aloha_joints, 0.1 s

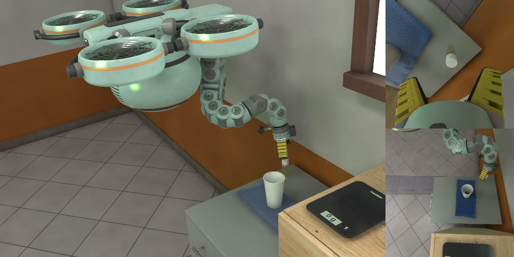R joints 43 -1 29 33 55 -33 36, 438 -200 139, 13 -14 -98, 70 71 -1, 85. Torso joints 561. Camera -523 -1399 1067, 37 81 -46, 88 -47 -11
[0.747, -0.023, 0.506, 0.575, 0.966, -0.576, 0.632, 0.98, 0.561]

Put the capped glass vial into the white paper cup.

[0.661, -0.029, 0.499, 0.558, 0.933, -0.564, 0.653, 0.98, 0.560]
